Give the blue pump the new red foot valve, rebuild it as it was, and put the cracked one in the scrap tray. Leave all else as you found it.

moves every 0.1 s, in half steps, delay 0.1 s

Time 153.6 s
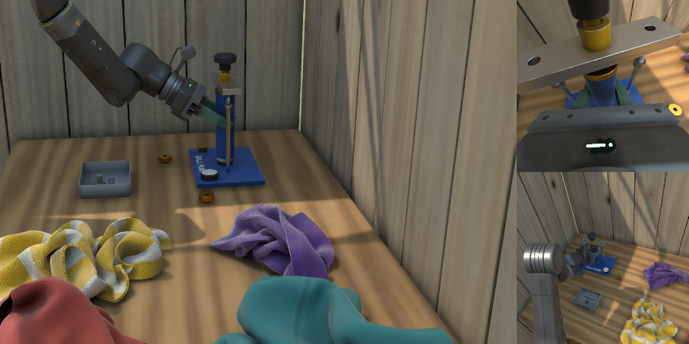C522 R491620617586551494493500400040e396519587

R499504498
R499504498
R499504498
R499502498
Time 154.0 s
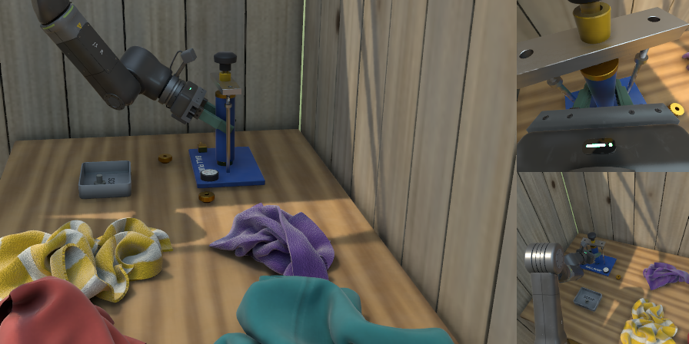C522 R491622617586551494493500400040e396520587

R497502499
R499502498
R502500499
R503498501
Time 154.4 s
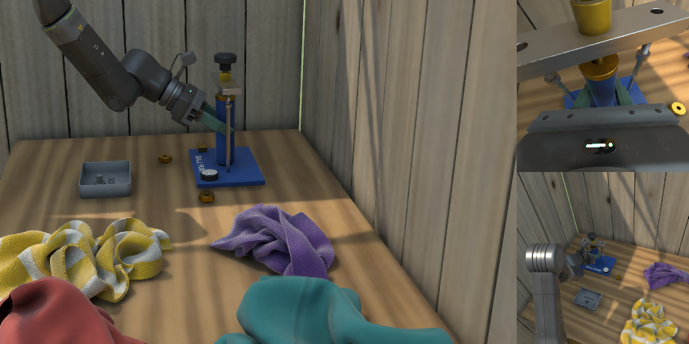C522 R491623617586551494493500400040e397521588

R501498502
R499498503501500497500
R497498502
R494498502
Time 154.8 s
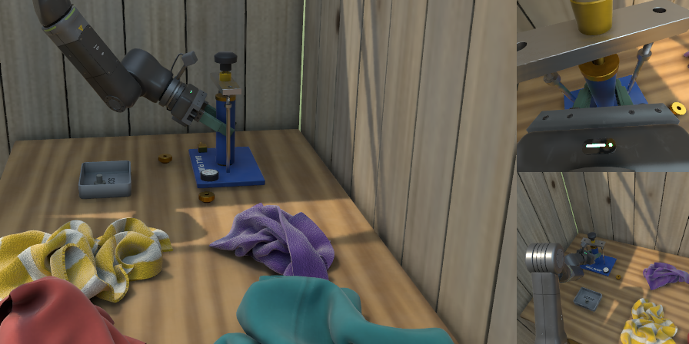C522 R491623617586551494493499400040e397521588

R494498499
R495498496
R497498495
R500500493
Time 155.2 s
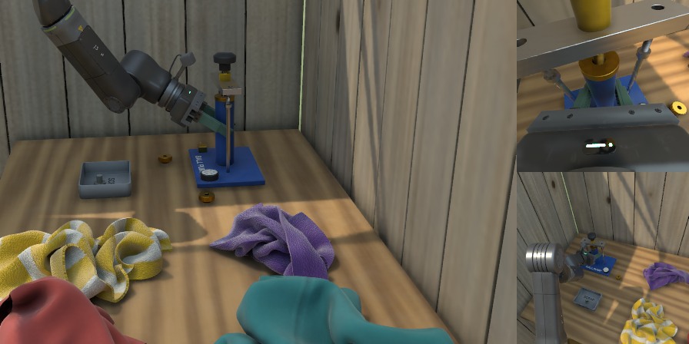C522 R490623617586550494494500400040e397521588

R501498494
R503498498
R500498500
R498498501
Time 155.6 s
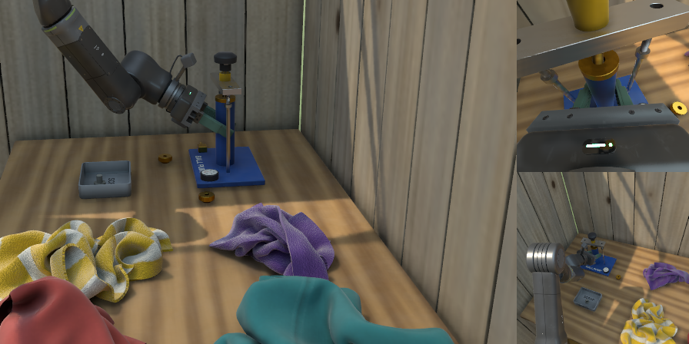C522 R491624617586551495494500400040e398521587

R498500501
hold
hold
R499498498
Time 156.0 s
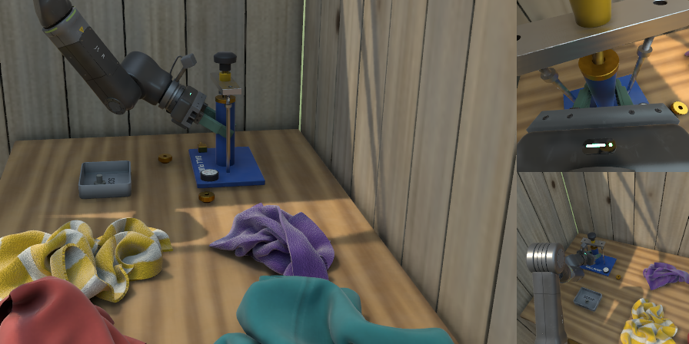C522 R491624617586551494494500400040e398521588

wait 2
R499492498
R499484498
R499478498
R497476499
R497478499
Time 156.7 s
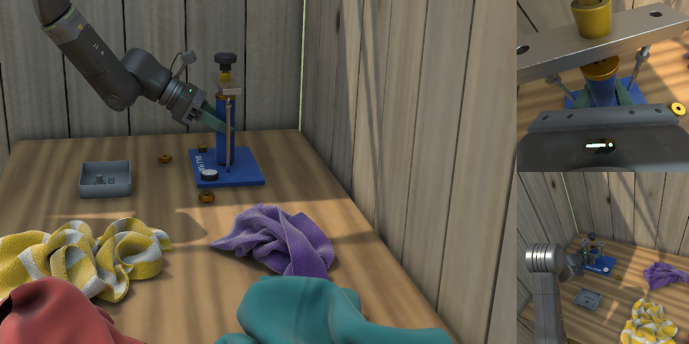C522 R491622617586551494494500400040e396519587

R499480498
R499484498
R499486498
R498490497500504500500
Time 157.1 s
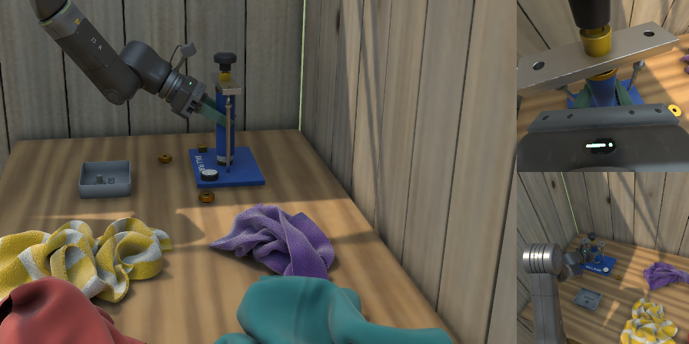C522 R491618617586551494494500400040e394518587

R498492497500506500500
R498492497499508498500
R498492497501508497500
R496494498502506499500
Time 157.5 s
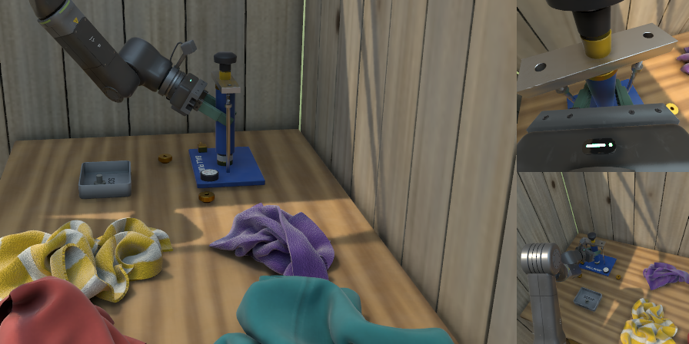C522 R491617617586551491490499401040e394518588

R496496498500502500500
hold
hold
hold
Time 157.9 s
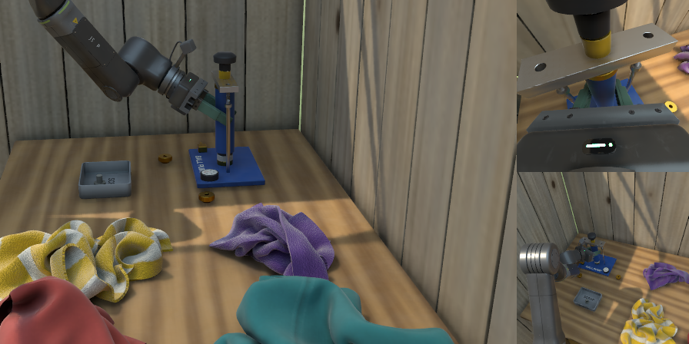C522 R491617617586551489487500401040e393518589

hold
R499494498
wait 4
R499498498
R497502499
R497502499
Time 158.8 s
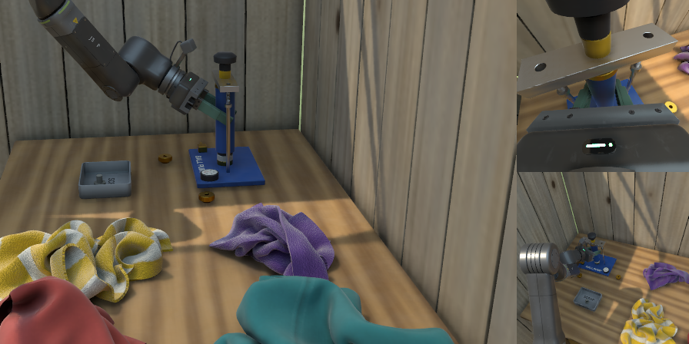C522 R491617617586551489487500401040e393518589

R497504499
R499506498
R498506497
R498502497
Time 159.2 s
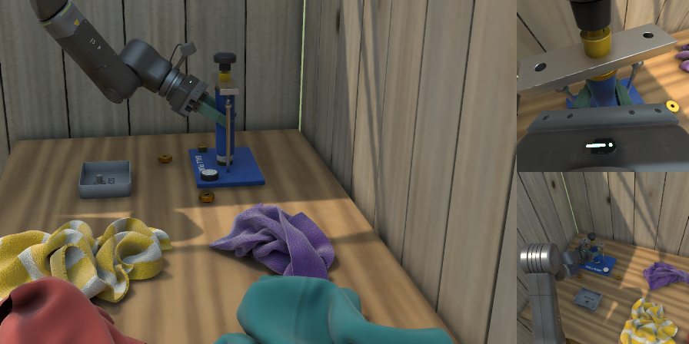C522 R491619617586550489487500401040e394519589

R499500498
R499502498
R497502499
R496502498
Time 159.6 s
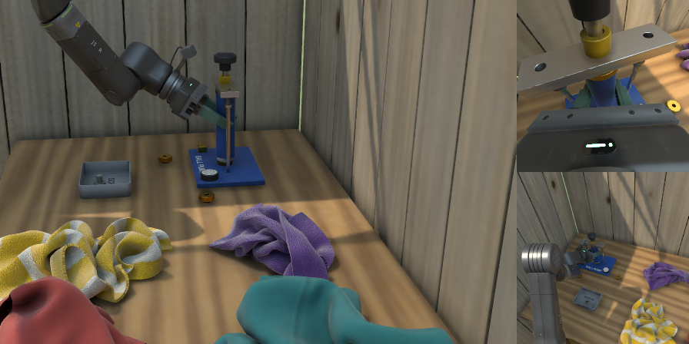C522 R491620617586551489487500401040e395520589

R497502499
R499504498
R499504498
R498502497
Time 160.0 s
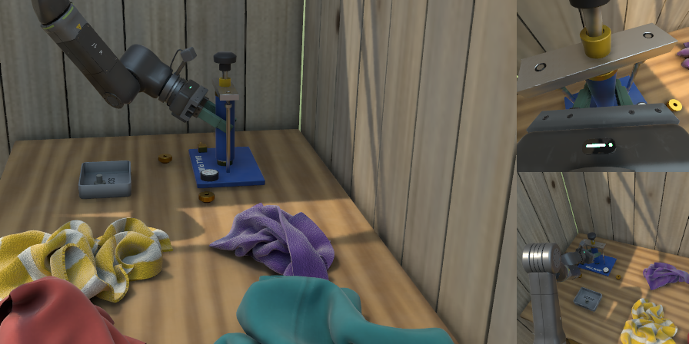C522 R491621617586551489487500401040e396521590

R498502497
R499504498
hold
R502506499
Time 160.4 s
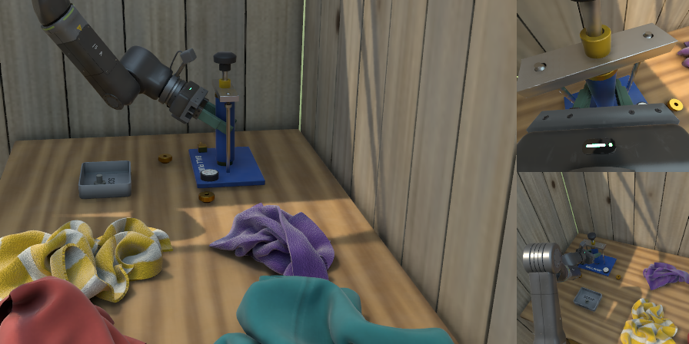C522 R491622617586550489487500401040e396521590

R503506501
R497496499
hold
hold
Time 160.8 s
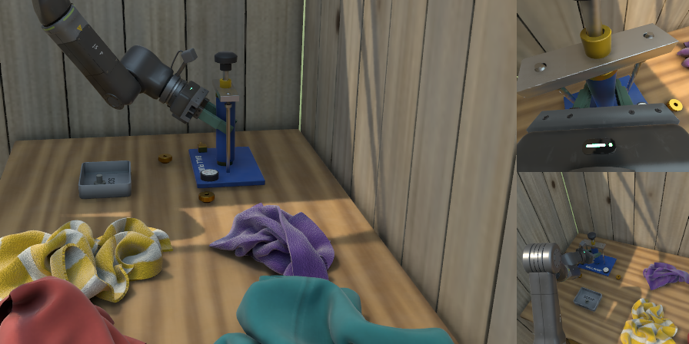C522 R491622617586551489487499401040e396521590

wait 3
R498496497
R497496495
R497496495
R499496496
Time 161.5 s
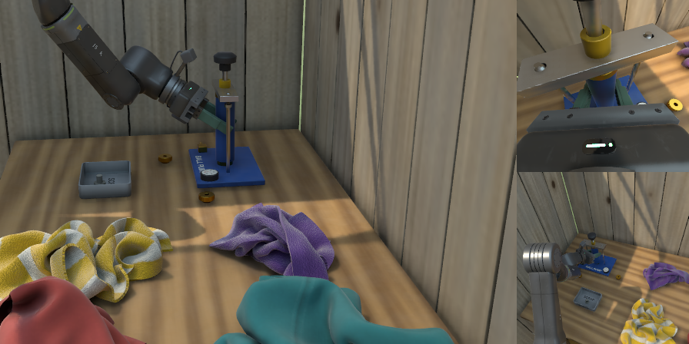C522 R491622617586551489487500401040e396521590

R501496497
R503496501
hold
R499496503
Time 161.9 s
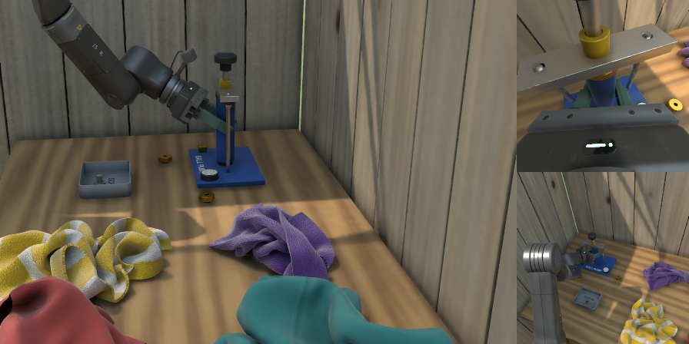C522 R491622617585551489487500401040e396521590

R498496504
R495496503
R494496502
R494498499
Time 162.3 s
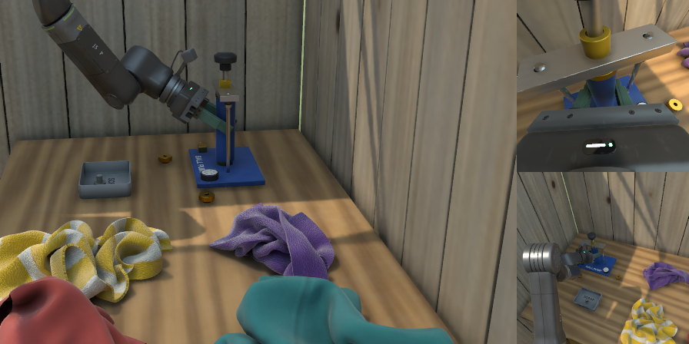C522 R491622617585551488487499401040e396521590

R495498496
R498500497
R500502500
R501502502
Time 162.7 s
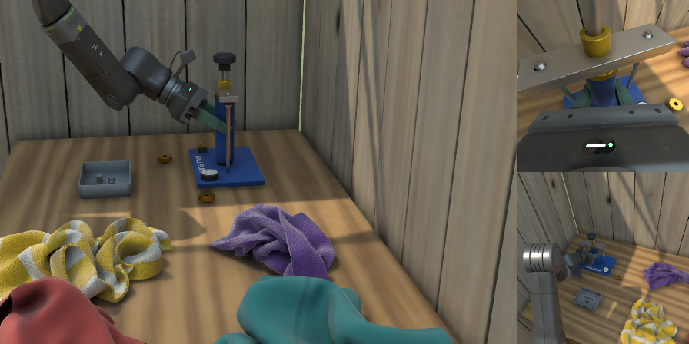C522 R491622617586550489487500401040e396521590

R499502503
R497500502
R496498501
R494498499
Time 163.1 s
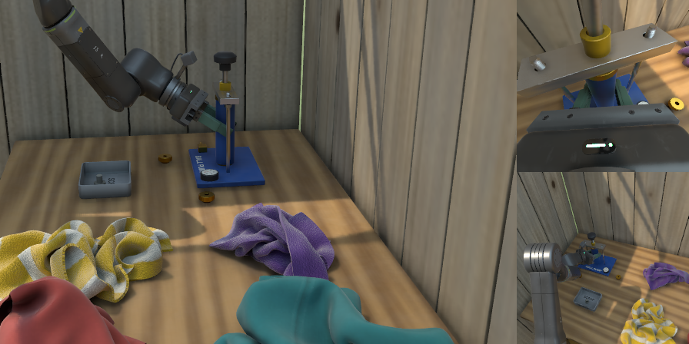C522 R491623617585551488487499401040e397522591

R495498496
R495498493
R498496494
R502496496
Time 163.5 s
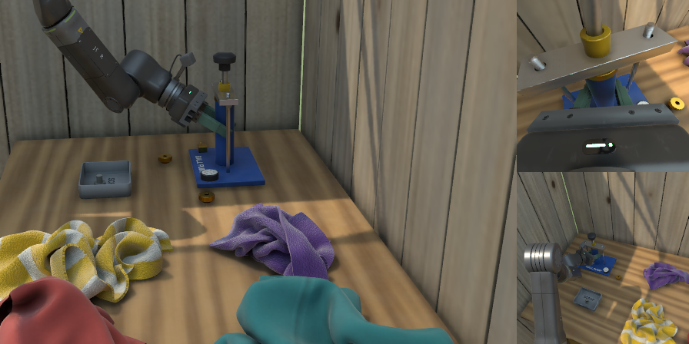C522 R490624617586550489487500401040e397522590

R503498498
R498498501
R497498502
hold
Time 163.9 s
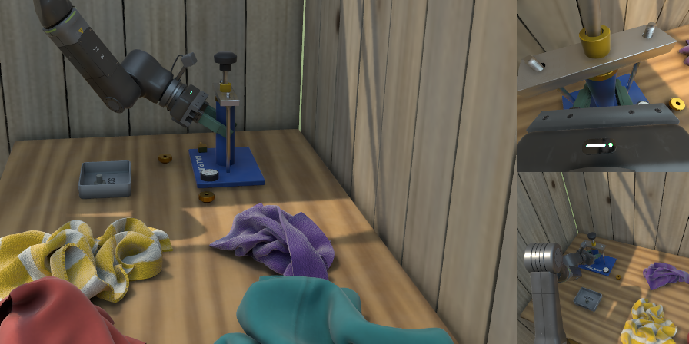C522 R491624617585551489487500401040e397522590

R499498498
hold
hold
R499498498500500500513
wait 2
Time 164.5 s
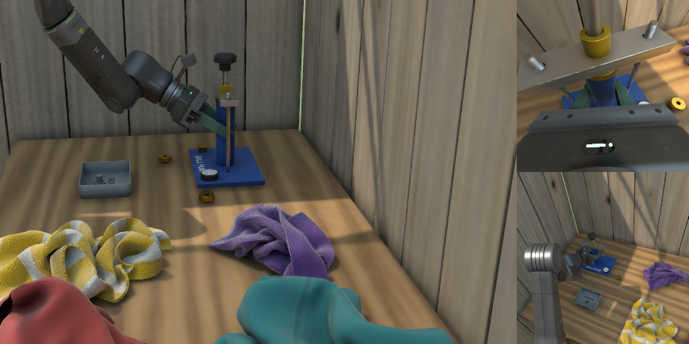C522 R491624617585551489487500401040e397522590

hold
hold
hold
hold
R490494500
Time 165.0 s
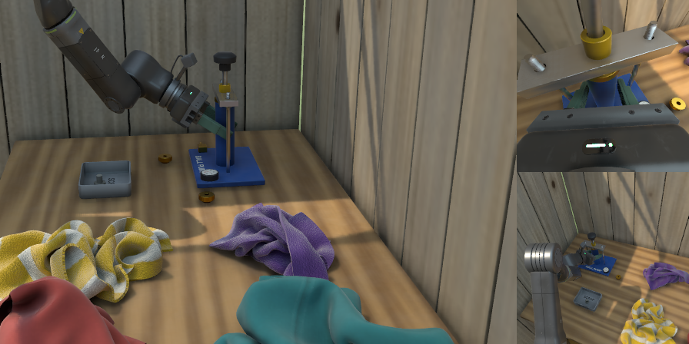C522 R491624617586551489487499401053e397522590

R478488500
R459476504
R441466506
R439468506504506502500
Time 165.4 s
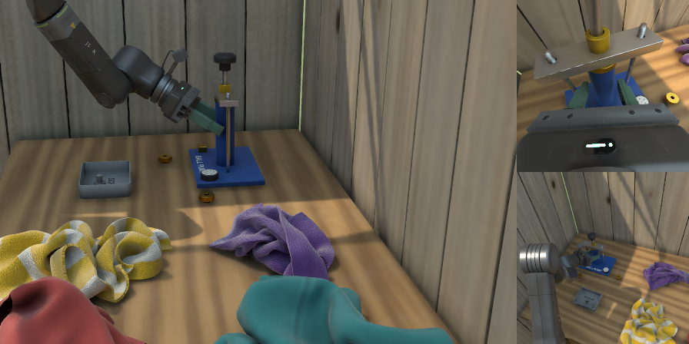C522 R485621618586551489487500401053e394519590

R450482505509514503497
R462500504517530507500
R463516503526546513500
R462526504534556518500
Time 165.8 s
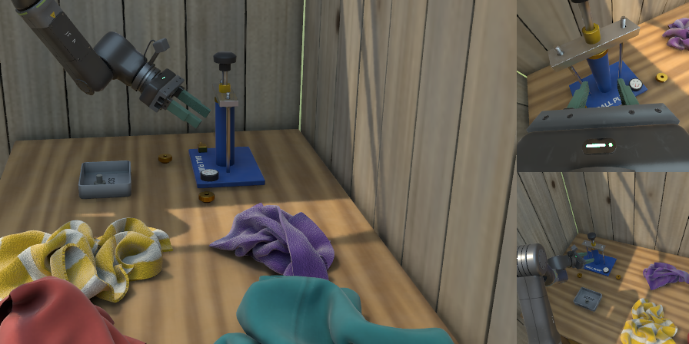C522 R474619619581556481471509405053e385514593

R463530506539562522490
R461530507540562523500
R460530508541562525500
R461530510544560528500
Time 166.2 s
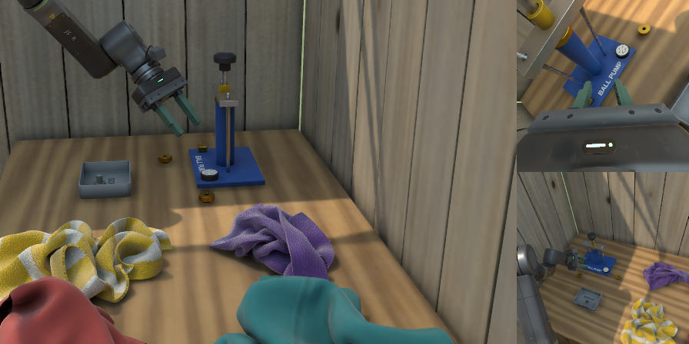C522 R466625621558575468431525433042e382516601

R462528512545560530500
R465528512546558531500
R464526515545556534500
R469524514542550532500
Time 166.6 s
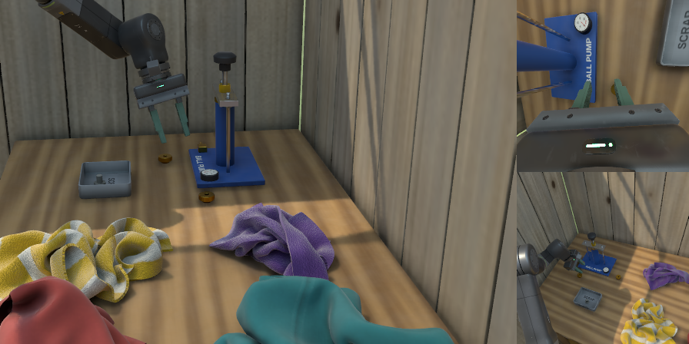C522 R459632624526594478405521478042e383517601

R471522515535542529500
R478516510526530523500
R486512505519520516500
R493506500510510508500
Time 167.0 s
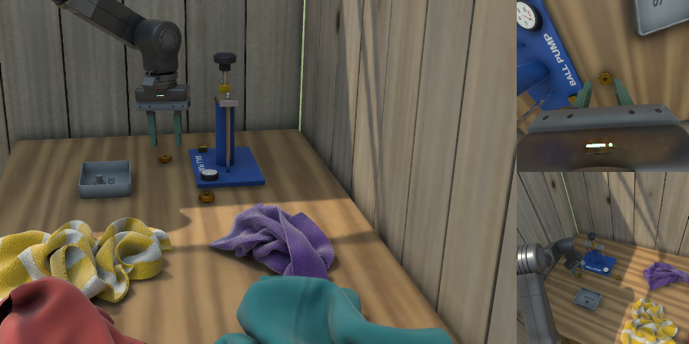C522 R454636627503600497400503509042e387519598

R496502501
R497498499
hold
hold
R501510497
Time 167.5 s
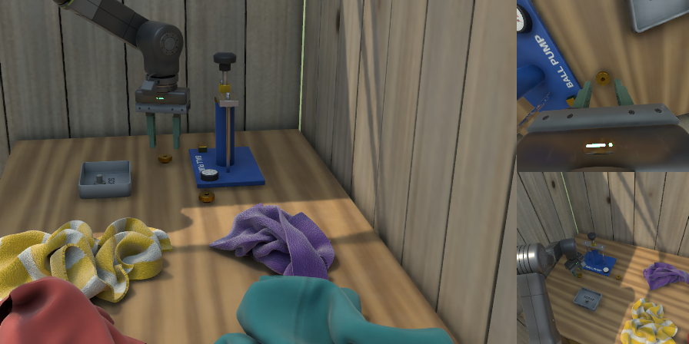C522 R453637628501600500401501512042e388519598

R499528496501500502500
R498536497
R499532498
R499520498
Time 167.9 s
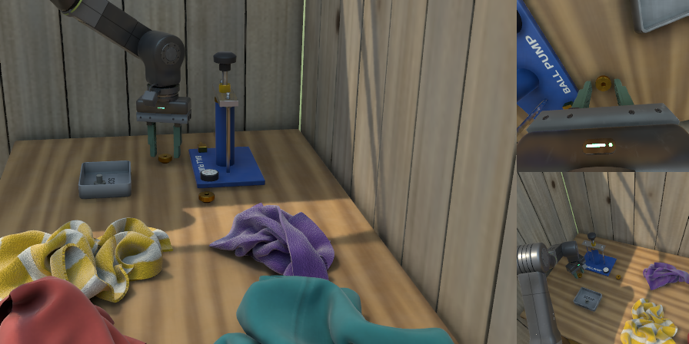C522 R453643627500600500401500512042e391521599

hold
hold
R498498497500500500481
hold
hold
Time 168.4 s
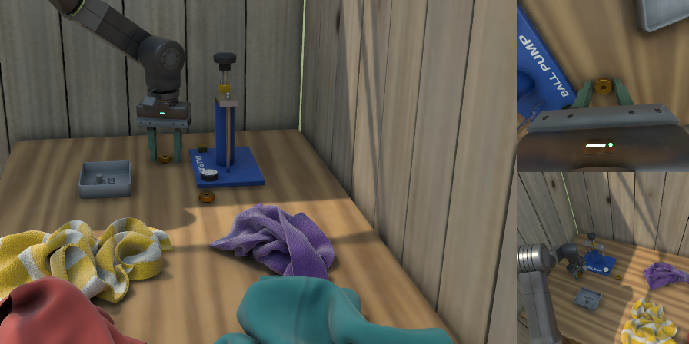C522 R453645627500600500401500512042e392523600

hold
hold
hold
R499498498500500500493
R499498498500500500504
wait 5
R499486498
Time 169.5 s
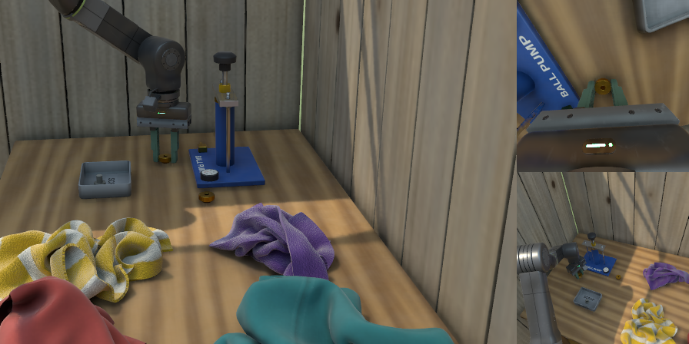C522 R453645627500600500401500512029e392523600

R500470500499498498500
R504446502498490497500
R511424505498480497500
R521404510493464497500
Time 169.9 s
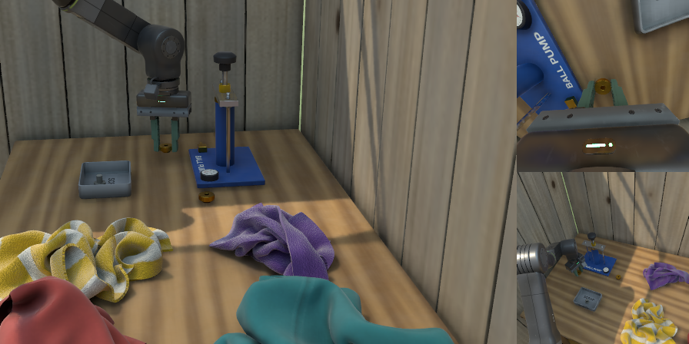C522 R454637628501600499400501506029e389520598

R531392513490454500500
R539388514488454501500
R544388511491456501500
R549390505495464503500
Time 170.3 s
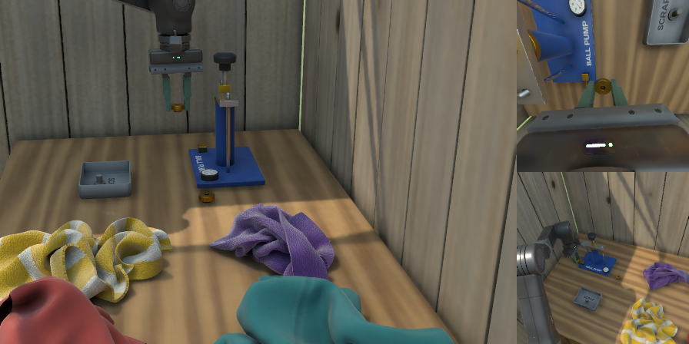C522 R462614631503600493403501474029e386516596

R554394501501472504500
R559400498506476505500
R558408496509480503500
R554422494508482502500
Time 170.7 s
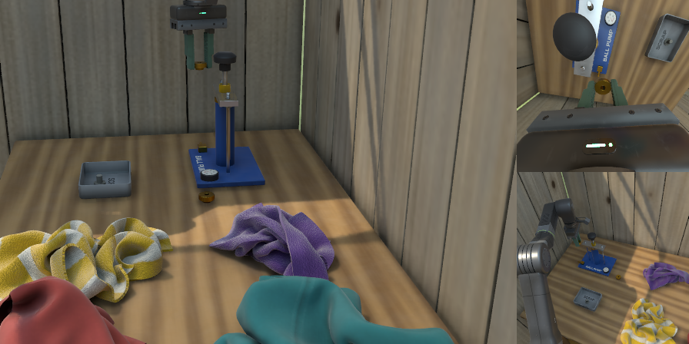C522 R474591632501600495411498454029e390519595

R548438491507484500500
R536462492506488501500
R524484493503492501500
R512502496
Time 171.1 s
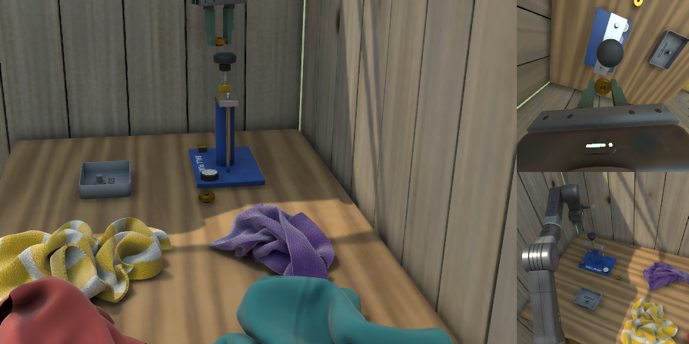C522 R484580631500600500417500444029e397525595

R501508497
R496506498
hold
R499500498
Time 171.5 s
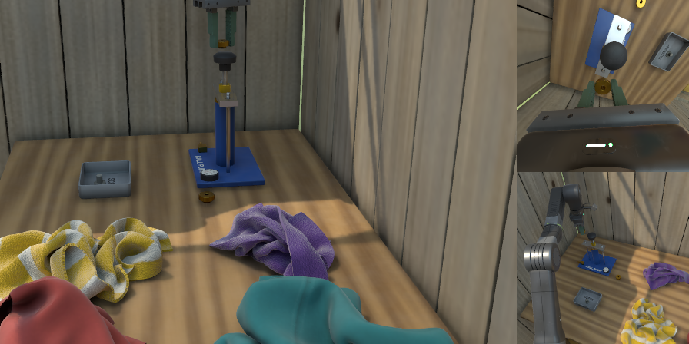C522 R484581630500600500417500444029e399526595

hold
hold
hold
R498510494501492502500
R500526493501482502500
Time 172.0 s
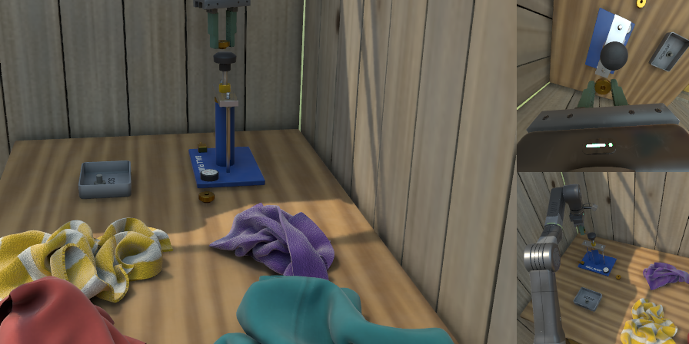C522 R485582631500600500418500443029e399526595

R498552494502470499500
R498568497502460499500
R496556498500462500500
R499538498500470500500
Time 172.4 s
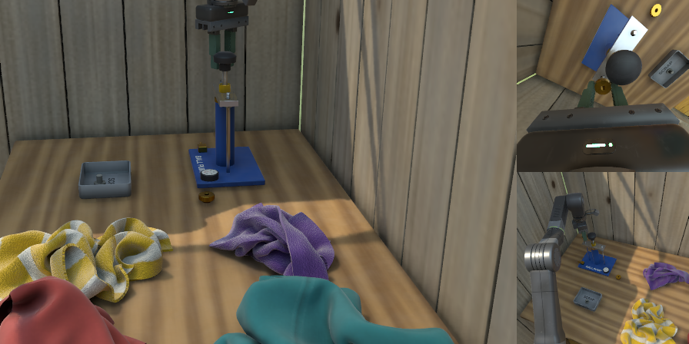C522 R485594630500600500434500425029e399526595

R499522498500478500500
R499514498500486500500
R499512498
R496514498500498500500
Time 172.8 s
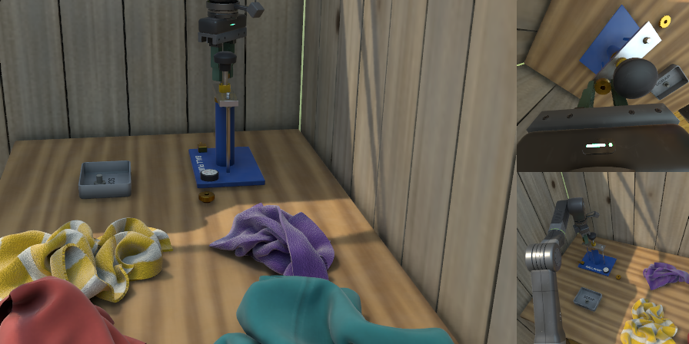C522 R485599630500600500445500416029e400527595

hold
hold
hold
hold
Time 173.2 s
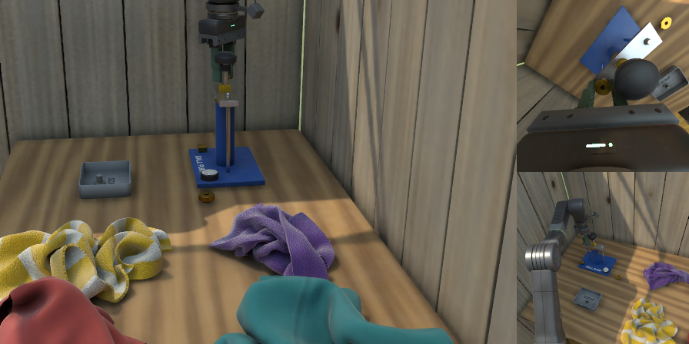C522 R485599630500600500446500416029e400527595

R497502499500500500505
R498492497
R496486498
R496484498
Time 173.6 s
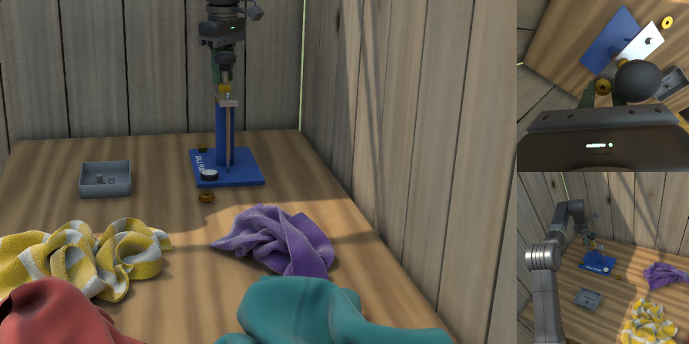C522 R485600630500600500446500416027e400527595

R499488498
hold
R501500497
R501502497
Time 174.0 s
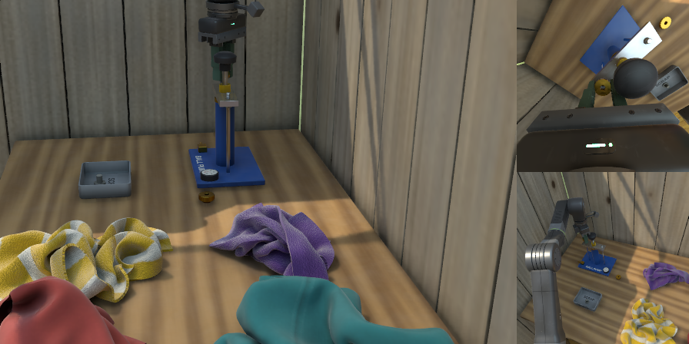C522 R485599630500600500446500416027e400527595

R499506498
R499508498
R499506498
R499504498
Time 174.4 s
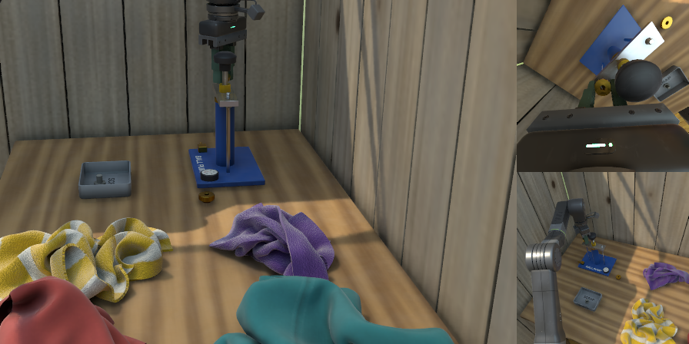C522 R485600630500600500446500416027e400527596

hold
hold
hold
R501500497500546500500
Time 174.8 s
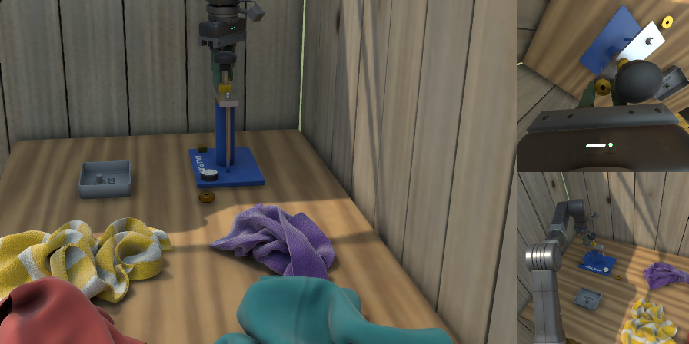C522 R485600630500600500446500416027e400528596

R501500497500592500500
R502500499501610497500
R502500499501612497500
R503500501501612497500
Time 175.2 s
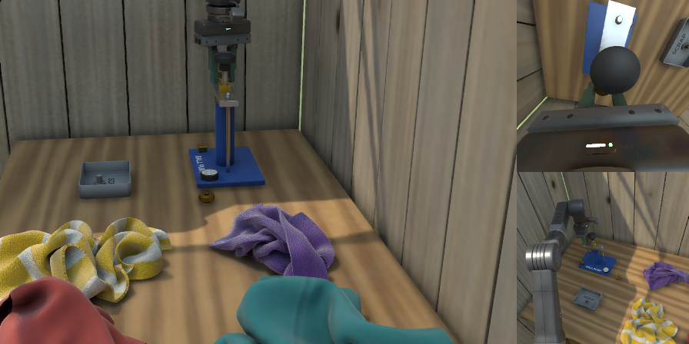C522 R485600630499600500406499465027e400528596

R503500501502612499500
R506500501501606497500
R506500501501594497510
R506500501501564497507
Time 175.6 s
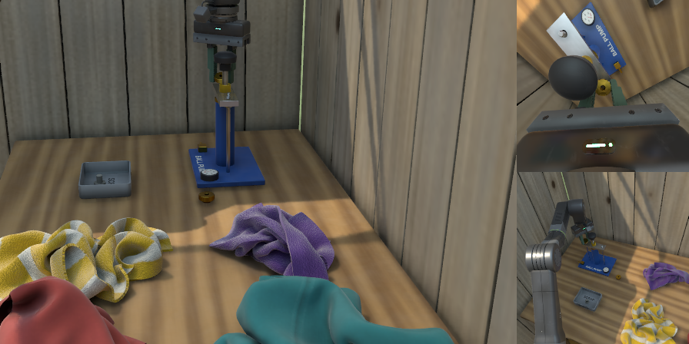C522 R484600630499600499409499543027e400528596

R506500501
R503500501501468497500
R499498498501416497500
R497498495502394499500
